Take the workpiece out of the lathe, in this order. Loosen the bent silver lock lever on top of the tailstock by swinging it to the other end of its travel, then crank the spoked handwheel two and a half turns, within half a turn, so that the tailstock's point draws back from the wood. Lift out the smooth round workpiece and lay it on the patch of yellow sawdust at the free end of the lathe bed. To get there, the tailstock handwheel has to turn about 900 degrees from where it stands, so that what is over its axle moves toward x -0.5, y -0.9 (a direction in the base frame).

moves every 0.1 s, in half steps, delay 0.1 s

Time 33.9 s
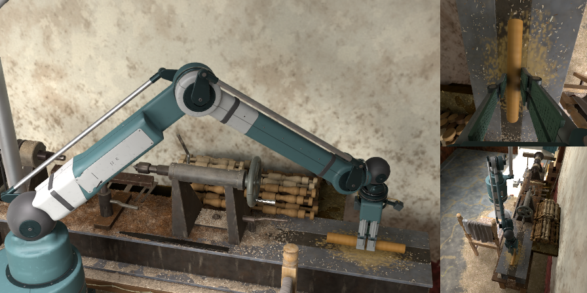C529 R621815648504599515474516405035e484660615

hold
hold
R500500500500500500527
hold
hold
hold
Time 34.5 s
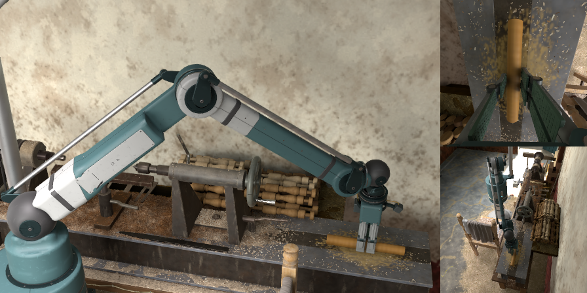C529 R621816648504599515474516405055e484661615

hold
hold
R500494498
R500478496
R496456492
R492434488500500496500
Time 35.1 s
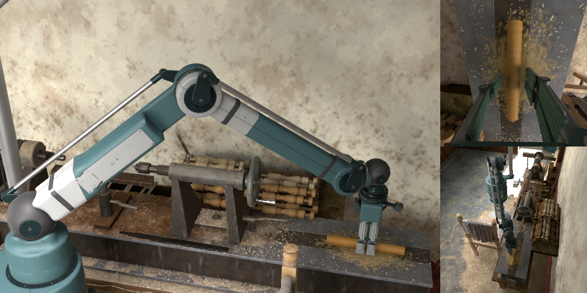C529 R621812648504599515474516405062e482658614

R486420486502502490528
R478414485504504484500
R474414483503504480500
R470418483503504478500
R474434487503504480500
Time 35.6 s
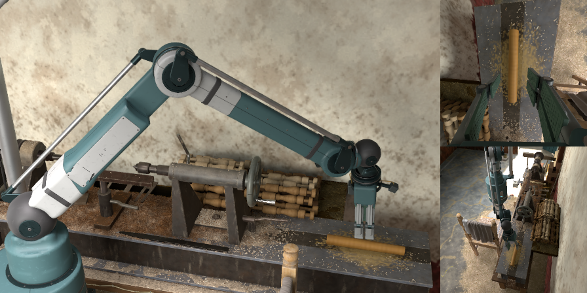C529 R615790644517597517474521406089e464637610

R482452491502502486500
R492472494500502492500
hold
R498498500
hold
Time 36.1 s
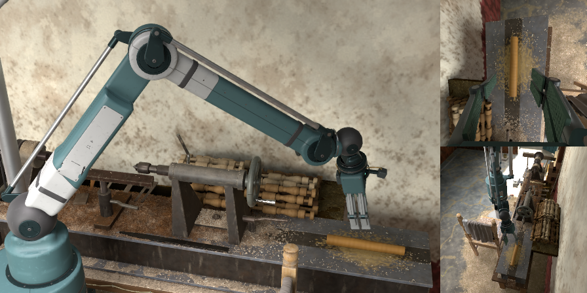C529 R612780642526595517474524406090e456630608

hold
hold
hold
hold
hold
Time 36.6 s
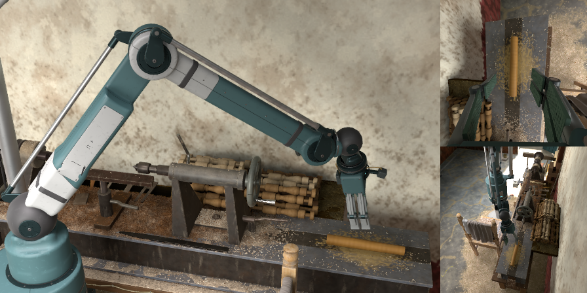C529 R612781642526595517474524406090e456630609

hold
hold
hold
hold
hold
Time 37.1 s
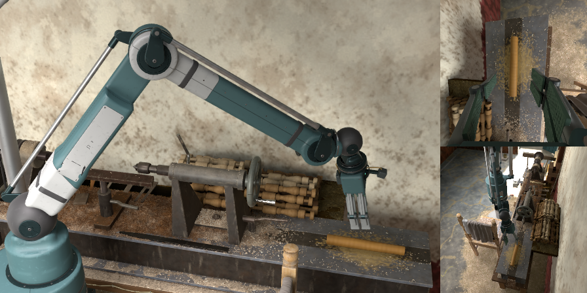C529 R612781642526595517474524406090e456630609

done
